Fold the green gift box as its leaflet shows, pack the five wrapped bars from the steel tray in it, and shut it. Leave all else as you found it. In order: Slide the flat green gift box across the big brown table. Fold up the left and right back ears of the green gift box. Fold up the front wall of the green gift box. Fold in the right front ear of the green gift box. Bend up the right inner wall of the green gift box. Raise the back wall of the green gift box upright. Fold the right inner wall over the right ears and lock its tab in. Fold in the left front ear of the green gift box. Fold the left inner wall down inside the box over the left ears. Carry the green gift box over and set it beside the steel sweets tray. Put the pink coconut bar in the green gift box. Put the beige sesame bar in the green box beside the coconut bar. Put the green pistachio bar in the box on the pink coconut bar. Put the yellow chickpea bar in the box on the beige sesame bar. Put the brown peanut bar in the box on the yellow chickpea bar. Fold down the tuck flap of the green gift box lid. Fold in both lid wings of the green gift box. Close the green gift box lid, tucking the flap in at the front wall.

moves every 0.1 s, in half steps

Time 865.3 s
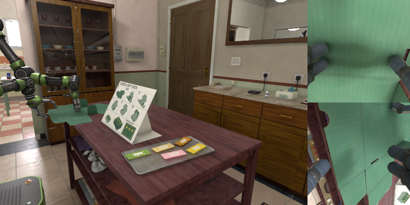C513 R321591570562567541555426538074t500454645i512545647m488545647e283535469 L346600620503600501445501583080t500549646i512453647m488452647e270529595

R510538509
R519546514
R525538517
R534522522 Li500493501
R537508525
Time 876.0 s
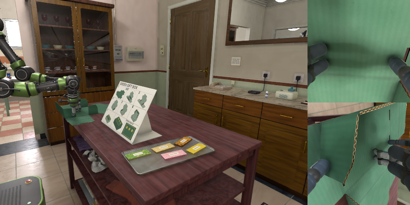C513 R358586573460564565466423555075t500453645i512545647m488545647e298539503 L347600620503600502444500583079t500548646i512452646m488453646e271529595

R479494562500460500500
R468496557500462500500
R458498549502462499500t500501500
R450502541502462499500
R444504531500462500500
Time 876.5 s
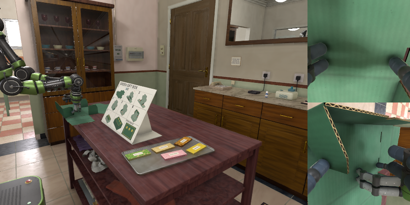C513 R351585583444564553453423544075t500453645i512545647m488545647e305537510 L347600620503600502444500583079t500548646i512452646m488453646e270529595

R441506524500464500500
R441508515500466500500
R444508507500468500500
R452508499500472500500t500502500
R461508495500476500500
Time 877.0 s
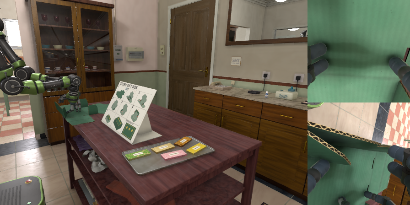C513 R338587585432565536443424530074t500454645i512545647m488545647e303537512 L347600620503600502444500583079t500548646i512452646m488453646e270529595

R473506494
hold
hold
R503500501
R522496506500512500500t500499500
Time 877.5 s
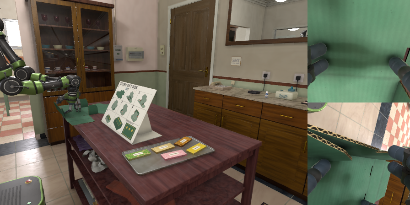C513 R336587585431565533442424528073t500455645i512545647m488545647e302537511 L347600620503600502444500583079t500548646i512452646m488453646e270529595

R545490509500526500500
R563488503500536500500t500499500
R567488495500540500500
R566492482500542500500
R562494471500542500500
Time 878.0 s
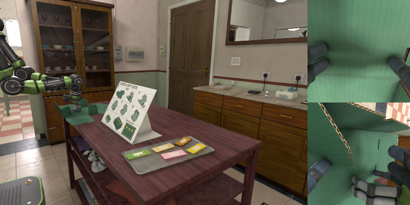C513 R349585584442564550451423542074t500454645i512545647m488545647e305537511 L347600620503600502444500583079t500548646i512452646m488453646e270529595

R552496460500542500500
R546498450500542500500
R542500431500548500500
R541502413500556500500
R541502399500562500500
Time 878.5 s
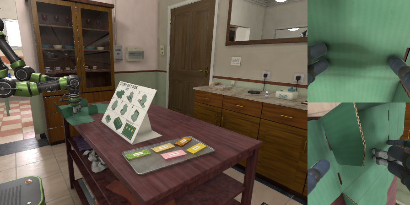C513 R360585570463564568470423556074t500454645i512545647m488545647e300538504 L347600620503600502444500583079t500548646i512452646m488453646e270529595

R541502395500564500500
R541504395500562500500
R540506396498558501500
R533514396498548501500
R526522399497536499500
